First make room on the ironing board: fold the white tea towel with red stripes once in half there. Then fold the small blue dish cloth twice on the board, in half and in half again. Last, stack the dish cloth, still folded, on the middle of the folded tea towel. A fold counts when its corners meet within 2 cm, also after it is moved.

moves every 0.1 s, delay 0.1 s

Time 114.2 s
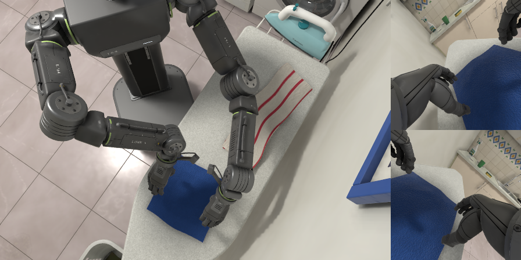C574 R473764279506600493449497414062t513502604i518576605m503577605r490577602l477578591e418681311 L508764258491600502551503586062t513498605i517424605m503424605r489423603l476422591e530726350

R499515501 L499515502
R499524501 L499524502
R498528501 L500527501
R499525501 L500525501
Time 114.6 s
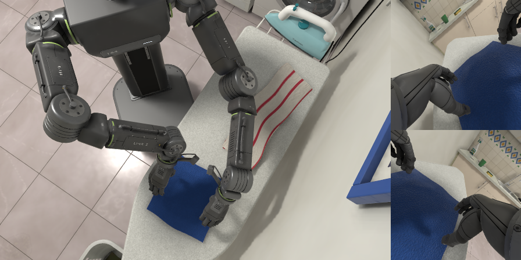C574 R473771279506600494449497414062t513502604i518576605m503577605r490577602l477578591e420686310 L508771258491600502550503586062t513498605i517424605m503424605r489423603l476422591e529729351

R499519501 L499519501
R499513501 L498513502
R499509501 L499509502
R499506501 L499505502
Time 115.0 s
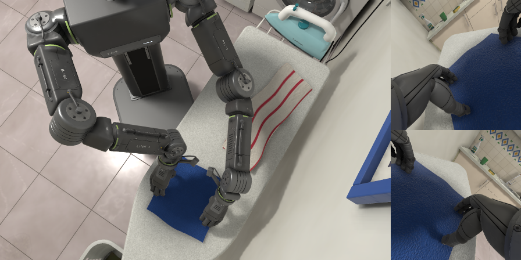C574 R473776279506600493449497414062t513502604i518576605m503577605r490577602l477578591e421690309 L508777258491600502551503586062t513498605i517424605m504423605r489423603l476422591e527731351

hold
hold
Rm500499501
hold
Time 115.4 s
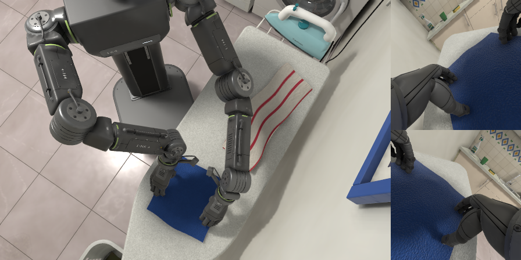C574 R473777279506600493449497414062t513502604i518576605m503577605r490577602l477578591e421691309 L508777258491600502550503586061t512498604i517424605m503423605r489423603l476422591e527731350

Rt500504500i500497500m500497501r500497500l500497501 Lt501498500i500503500m500503500r500502500l500501500
R499502501t500506500i500495500m500495500r500495500l500495501 Lt500495500i500505500m500505500r500504500l501503501
R499501501i500495500r500495500 Li500505500l500507501
Rt500507500i500495500r500495500l500494500 Li500505500m500505500r500504500l500507501
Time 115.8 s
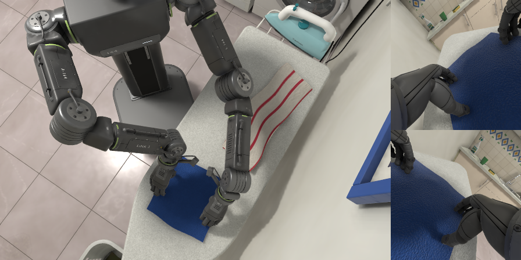C574 R473777279506600493449497414059t513503604i518572605m503576605r490573602l477573592e421691309 L508777258491600502550503586059t512497604i517428605m503424605r489426603l477426592e527731350

Ri500495500m500495500r500495500l500495500 Lt500494500i500505500m500505500r500504500
Rt499507500i500495500m500495500r500495500l500495500 Li500505500r500505500l500504500
Ri500495500r500495500l500495500 Li500505500m500505500r500505500l500504500
Rt500507500i500495500m500495500r500495500l500495500 Lt500499500i500505500m500505500r500505500
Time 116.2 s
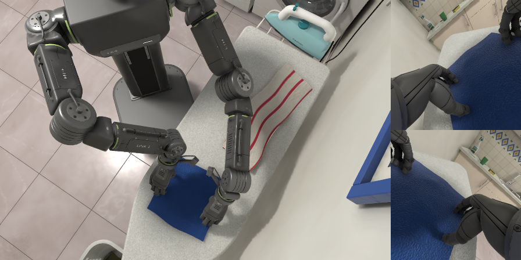C574 R473777279506600493449497414052t513505604i518566605m503575605r490567602l477567592e421691309 L508777258491600502551503586054t512497604i517434605m503426605r489431603l477433592e527731350

Ri500495500m500495500r500495500l500495500 Li500505500m500505500r500505500l500504500
Rt500506500i500495500m500495500r500495500l500495500 Li500505500m500505500r500505500l500504500
Rt500507500i500495500m500495500r500495500l500495500 Li500505500m500505500r500506500l500504500
Ri500494500m500495500r500495500l500495500 Li500505500r500506500l500504500
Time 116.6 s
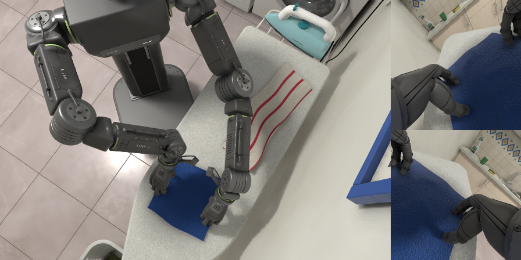C574 R473777279506600493449497414046t513508604i518561606m503572605r490560602l477560592e421691309 L508777258491600502551503586052t512498604i517440605m503428605r489438603l477438592e527731350

Ri500494500m500495500r500495500l500495500 Li500505500m500505500r500506500l500504500
Rt499506500i500494499m500495500r500495500l500495500 L500502501i500505500m500505500r500506500l500505500
Rt499506500i500493499m500495500r500495500l500495500 Li500506500m500505500r500506499l500505500
Rt499506500m500495500r500495500l500495500 Li500506499m500505500r500506499l500506500
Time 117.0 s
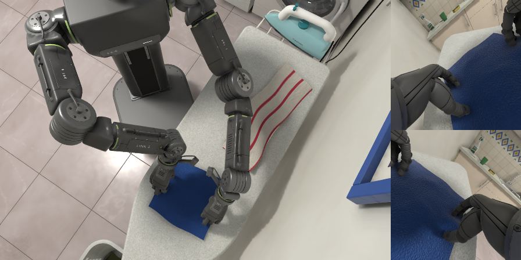C574 R473776279506600493449497414038t513510604i518555605m504567605r490555602l477554592e421691309 L508777258491600502551503586048t512498604i517445606m503431605r489445602l476443592e527731350

Rt499507500i500495500m500496500r500495500l500495500 Li500507499m500505500r500506500l500506500
Ri500495500m500496500r500494500l500495500 Lm500505500r500505500l501506500
Rt500507500i500495500m500496500r500494500l500495500 Li500505500m500505500r500505500l501506500
Rt500508500i500494500m500496501r500494500l500495500 Li500505500m500505500r500505500l500506500
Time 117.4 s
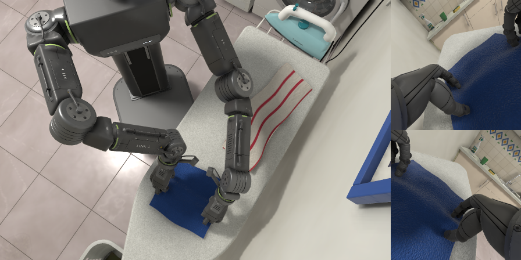C574 R473776279506600493449497414032t513512605i518551606m504562605r490550603l477548592e421691309 L508777258491600502550503586044t512498604i517450605m503434605r489451602l477450592e527731350

Rt500508500i500493500m500496501r500494499l500495500 Li500505500m500505500r500505500l500506500
Rt500509500i500492499m500495500r500494499l500495500 Li500507499m500505500r500505500l500506500
R500502501501500500500t500504500i499497499m500494500r500494499l500495500 Li500507499m500505500r500506500l500505499
Rt500504499m500494499r500494500 Li500507499m500505500r500505500
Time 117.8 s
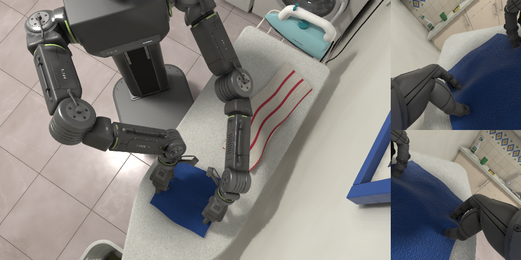C574 R473776279506600493449497414025t513514605i518548607m504556606r489543602l476541592e421691309 L508777258491600502550503586039t512498604i518454606m503438605r489458603l476458592e527731350

Rm500494500 Li500507498m500505500
Rm500494500 Li500507498m500506500
Rm500495500 Lt500498500
Rm500493499 Lm500506500
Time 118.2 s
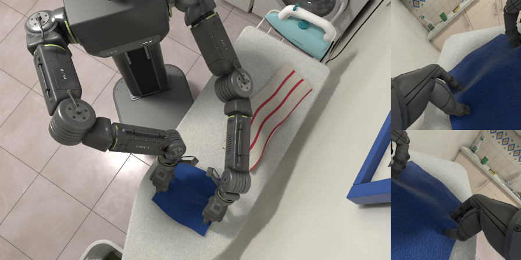C574 R473776279506600494449498414022t513515605i517548606m504552606r489539603l477539592e421691309 L507777258491600502551503586035t512497604i518459605m503442606r489462602l476460591e527731350

Rt500513498i500493498m500496498r500503500l500503500 Lm500506499
Rt502531491i499484493m500492496l500504500 Lm500506499
Rt505545479i498476487m500489494r500501500l500503500 Lt501475498i498510496m500505498r500497500l500497500
Rt506542475i498477487m501489495l500501500 Lt503457489i497518490m500509496
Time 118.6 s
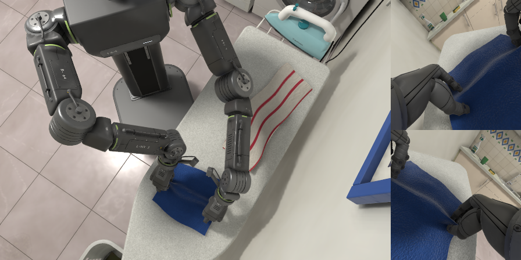C574 R473776279506600494449498414003t513527603i517542604m503543602r489542603l477543592e421691309 L508777258491600502551503586027t512494604i517462604m503446605r489461602l477459591e527731350

Ri498476487m501492497r500497499l500498500 Lt506447478i497524484m500513494r500499500l500499500
Rt505539475m500491496r500496499l500497500 Lt506457478i498519486m500512496r500502500l500502500
Rt505541474i497475485m499491496 Lt506458478m501509498
Ri496474484m501490495 Lt506458477i497520486
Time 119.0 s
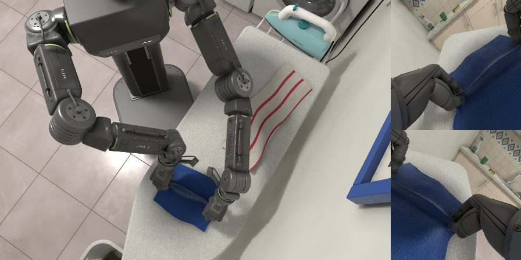C574 R473776279506600494449498414001t514527603i518541605m502541603r489540603l477540592e421691309 L508777258491600502550503586003t513478604i517464603m504460600r489460602l476459591e527731350

Rt506543473m503490496 Lm500504499
L500502502t506458476m500505499
R500502502m502489495 L501501503
R501502503t506544472 L502501505t506457475m500506498
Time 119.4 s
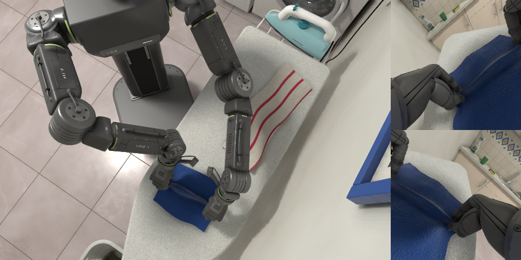C574 R473776279506600494449498414001t514527604i518541605m502540604r489539602l477540592e421690309 L508777259491600502551503586003t513477604i517463603m504460601r489461602l476460591e527731351

R501501504 L502501505
R501501504i495473483 L503501505m501506498
Rt506544471m501489494 L502501505
R501501504 L502501505m501506497
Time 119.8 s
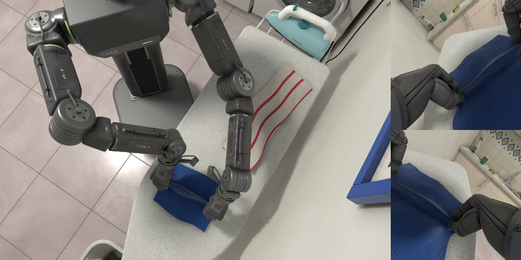C574 R473776279506600494449498414001t514527604i518541605m504541604r489539602l477540592e421690309 L508777259491600502551503586002t513477604i517463604m505461601r489461602l476460591e529732352

Rt506545471i495473483m501488494
R501501503 L501501504
L501501503
Rt506545470m501487493
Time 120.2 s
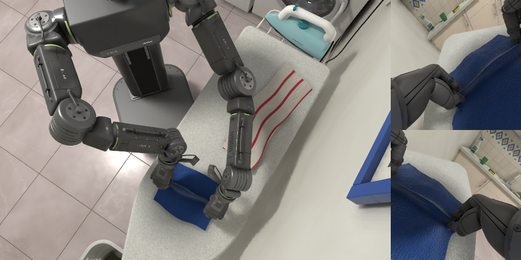C574 R473776280506600494449498414001t514528604i518542605m503540604r489539602l477540592e421690310 L509777260491600502550503586002t513477604i517463604m505461601r489461602l476460591e529732352

hold
hold
R500497502 L501496502
R500492502e502493502 L501491502
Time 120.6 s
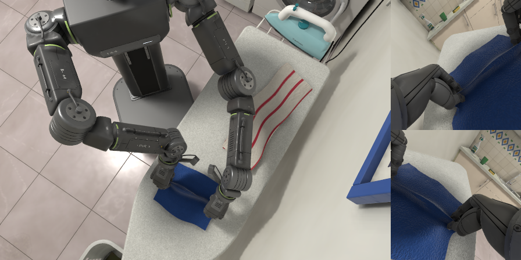C574 R473776280506600494449498414001t514528604i518542605m504540604r489539602l477540592e421690310 L509777260491600502550503586002t513477604i517463604m505461601r489461602l476460591e529732352

R500485502 L501484502
R500477501 L500477502
R499467501 L499467502
R499460501 L498459502
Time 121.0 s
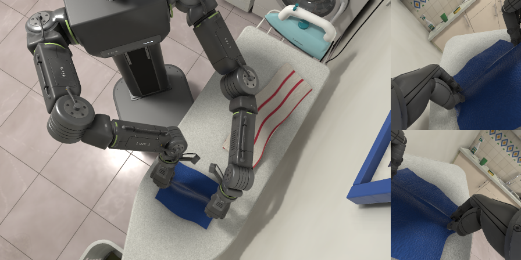C574 R474769280506600494449498414001t514528604i518542605m504540605r489539602l477540592e420685310 L509770260491600502550503586002t513477604i517463604m505461601r489461602l476460591e532730353

R499455505e494467508 L498454505
R498455511500501500500e498462513 L498455510
R498463524e505459519 L496463523501501500500e519490511
R497474537500502500500e507466520 L495474535501502500500e525497521
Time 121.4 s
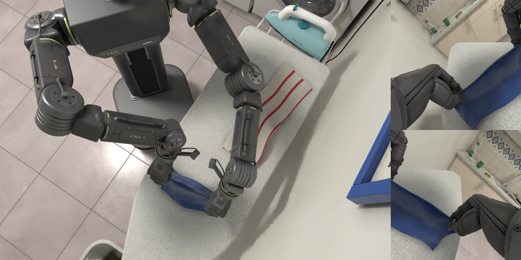C574 R474754283506600494448498414001t514528604i518542605m504540605r489539602l477540592e418672314 L509755263491600502551502586002t513477604i517463604m505461601r489461602l476460591e536725354

R496485547500503501500e507478515 L494484544500503500500e532498529
R495492551500503501500e506489509 L494491548500503500500e532499533
R495495552500503500500e508491510 L493496550501504500500e529501535
R495497553501503500500e512488514 L492498550e525503534
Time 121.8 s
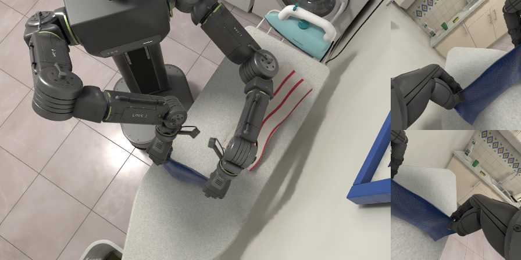C574 R473750300506600493446497416001t514528604i518542605m504540605r489539602l477540592e421665319 L508750279492600502553503585002t513477604i517463604m505461601r489461602l476460591e548725365

R495497553501503500500e516485519 L492497550501503501500
R494497552501503500500e517486520 L493496549501503501500
R495497544e515489518 L494497542501503501500
R496498534500502500500e512493514 L495498532501503500500
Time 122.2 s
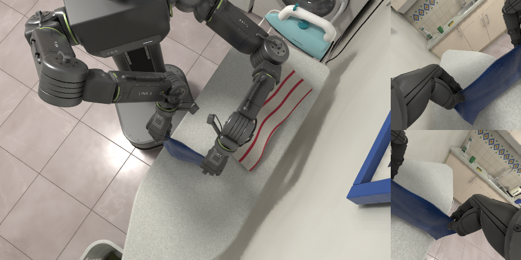C574 R472749317506600493443498418001t514528604i518542605m504540605r489539602l477540592e426659326 L506749295492600502556503583002t513477604i517463604m505461601r489461602l476460591e556726377

R497499520 L496499518
L497500508
hold
R499500501
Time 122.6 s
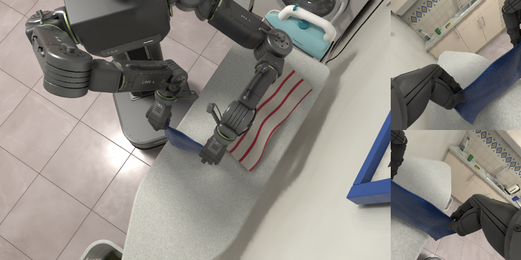C574 R472749322506600493442497418001t514528604i518542605m504540605r489539602l477540592e428658328 L505749300492600503557502582002t513477604i517463604m505461601r489461602l476460591e557726379

hold
hold
hold
hold
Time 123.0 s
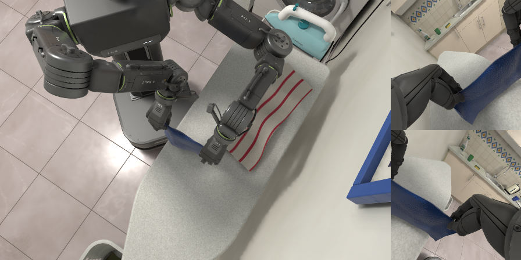C574 R472749322506600493442498418001t514528604i518542605m504540605r489539602l477540592e428658328 L505749300492600503557502582002t513477604i517463604m505461601r489461602l476460591e557726380

hold
hold
hold
hold
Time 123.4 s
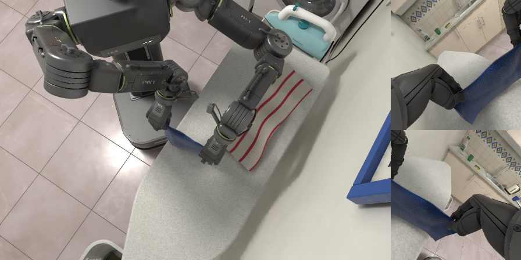C574 R472749322506600493442498418001t514528604i518542605m504540605r489539602l477540592e428658328 L505749300492600503557502582002t513477604i517463604m505461601r489461602l476460591e557726379

hold
hold
hold
hold
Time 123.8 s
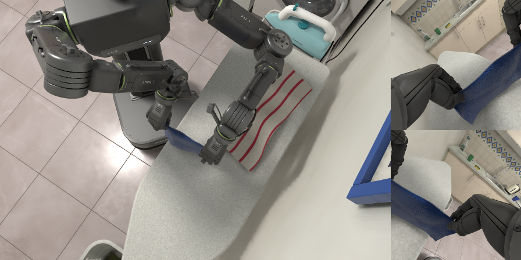C574 R472749322506600493442498418001t514528604i518542605m504540605r489539602l477540592e428658328 L505749300492600503557502582002t513477604i517463604m505461601r489461602l476460591e557726380

R495503496 L495503496
R491508490e494508489 L491508490
R486514482e489514482 L486514482
R483518476e485519477 L484518477
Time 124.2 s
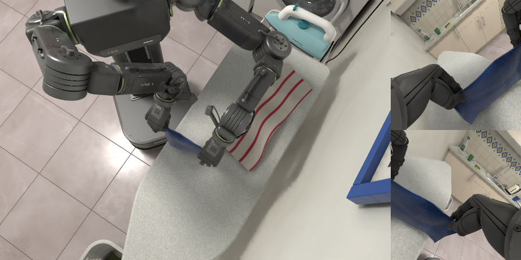C574 R470751319506600493442498418001t514528604i518542605m504540605r489539602l477540592e426660325 L503751297492600503557502582002t513477604i517463604m505461601r489461602l476460591e555727377

R481520473e483520476 L481520474
R480521473e484519479 L480521473
R480522474e483519480 L480521473
R480522474e483519482 L481522473
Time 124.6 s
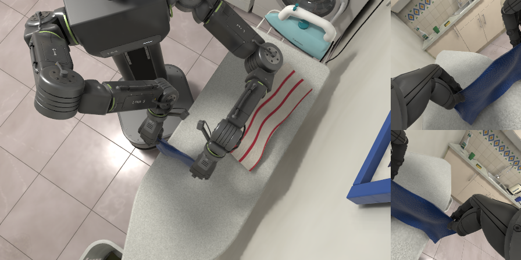C574 R464758311506600493442498418001t514528604i518542605m504540605r489539602l477540592e422665319 L498758289492600504558502582002t513477604i517463604m505461601r489461602l476460591e550729371

R480522473 L481521474
R480521473 L481521473
R480521473 L481521473
R481521474 L481520474
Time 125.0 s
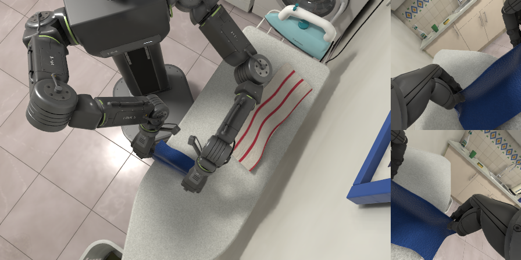C574 R457765302506600494442498418001t514528604i518542605m504540605r489539602l477540592e416671313 L491766279491600504558502582002t513477604i517463604m505461601r489461602l476460591e542733363

R483518478 L483518478
R487514483 L487514483
R492508490 L492508490
hold
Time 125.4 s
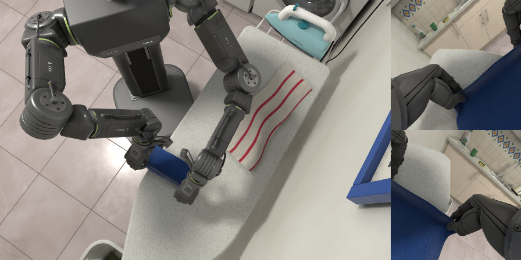C574 R452772294506600494442498418001t514528604i518542605m504540605r489539602l477540592e410676310 L485772271492600504558502582002t513477604i517463604m505461601r489461602l476460591e533734356

hold
hold
hold
hold
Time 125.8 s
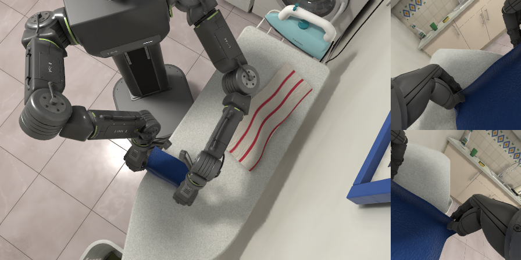C574 R451772293506600493442498418001t514528604i518542605m504540605r489539602l477540592e410676310 L485772271492600503557502582002t513477604i517463604m505461601r489461602l476460591e533735356

hold
hold
R500499501
hold
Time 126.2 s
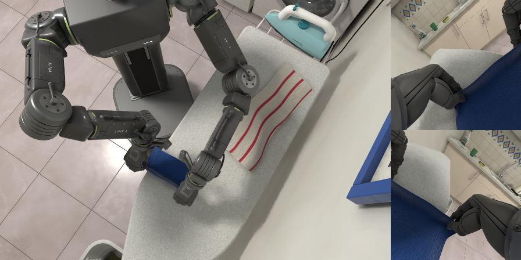C574 R451772293506600493442498418001t514528604i518542605m504540605r489539602l477540592e410676310 L485773271492600503557502582002t513477604i517463604m505461601r489461602l476460591e533735356

hold
Rt505541475i496477486m501491494r500502501l499502501 Lt505461479i497519489m500503499r500498500l499498501
Rt501523490i499497498m500505499r499509501l497510502 Lt502478492i500500498m499491502r500492501l497489503
Rt499494500i500518501m500520501r499521501l499524501 Lt500503500i500478502m499476504r500473502l499476502
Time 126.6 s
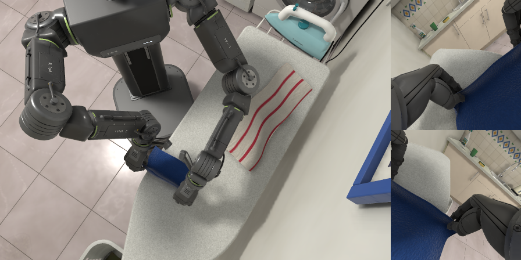C574 R452772293506600493442498418002t514529604i518543606m502542605r489542603l475543593e410676310 L485773271492600503557502582004t513476604i518461604m505458602r489458603l475456593e533735356

Rt499482501i500523501m501525501r499527500l501524499 Lt500513501i500473502m499474503r500477500l502474499
Rt499477500i499522498m501521499r501518499 Lt500520501i499476499m499480501r501485499l502485498
Rt499485500i499513498m501511499r502510499l501508499 Lt500513501i500486499m500491500r501492498l502493498
Rt500495500i500505499m500503500l501505499 Lt500504500i500495499l501496499
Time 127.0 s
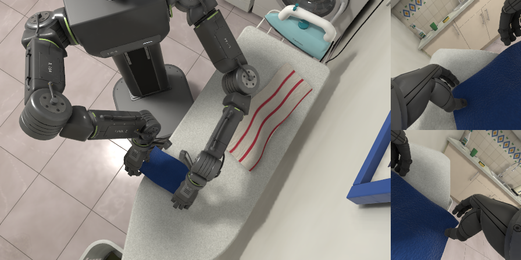C574 R452772293506600493442498418044t513511604i518567605m504568605r489567602l476567592e410676310 L485773271492600503557502582045t513490604i518433605m503432605r489435603l476433592e533735356

hold
Rt500501500
hold
hold
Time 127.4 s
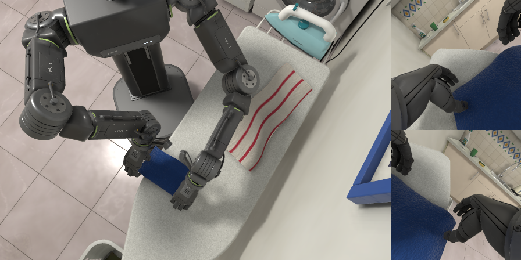C574 R452772293506600493442498418045t513510605i518569605m503568605r490568602l477570592e410676310 L485772271492600503557502582046t513490604i518431605m504431605r490432602l477430592e533735356

hold
hold
hold
hold
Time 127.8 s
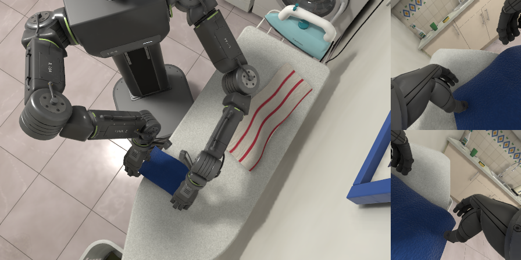C574 R452772293506600493442498418045t513511604i518569605m503568605r490568602l477570592e410676310 L485773271492600503557502582046t513490604i518431605m504431605r490432602l477430592e533735356

hold
hold
hold
R499496500 L499495501
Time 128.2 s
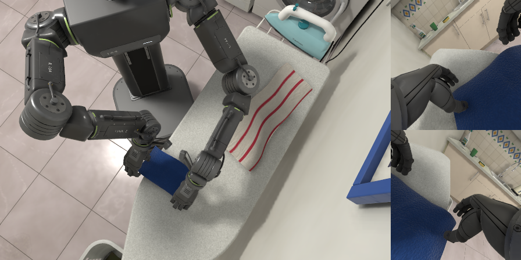C574 R452772293506600493442498418045t513511604i518569605m503568605r490568602l477570592e410676310 L485773271492600503557502582046t513490604i518431605m504431605r490432602l477430592e533735356

R499488500 L499487500
R498478499 L498477499
R498469498e490479506 L498469499
R497466498 L497466498
